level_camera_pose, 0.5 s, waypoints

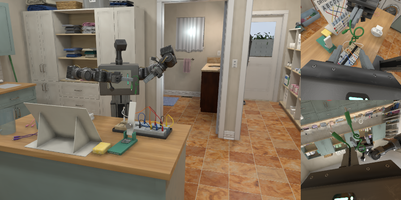R -126 266 1565, 99 8 -11, 11 -1 99, 3. L -32 279 1591, -76 63 -16, -14 9 99, 54. Base. Camera 631, 0 25 97, 100 0 0
R468566641599508489511499599003 L492570648424563484486509599054 B500500500

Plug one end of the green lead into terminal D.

R468566641599508489512499599004
